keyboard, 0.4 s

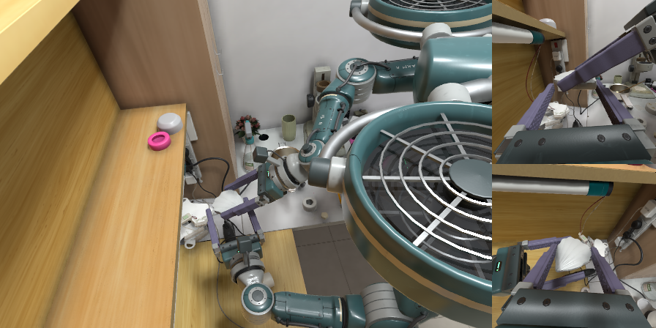R -107 547 434, -85 53 4, 5 0 100, 66. L -112 573 432, -28 0 96, 96 0 28, 80. Camera 852, -9 70 71, 99 12 0

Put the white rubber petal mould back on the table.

R> d15 f18 w43 e13 x4 L> d4 s34
